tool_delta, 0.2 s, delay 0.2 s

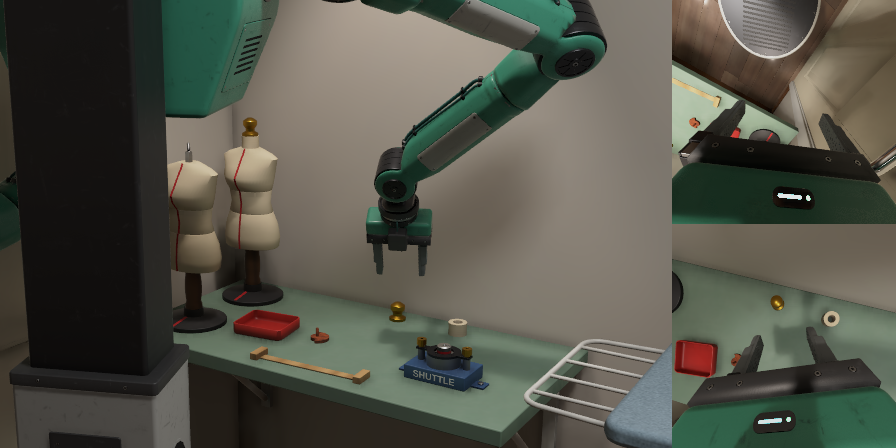R 119 530 1738, 7 90 43, 99 -1 -15, 64. L -338 461 1567, 0 100 0, -99 0 17, 110. Base. Camera 659, 0 25 97, 100 -1 0

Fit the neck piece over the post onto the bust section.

R479579546486497529500 L500500500500500500500
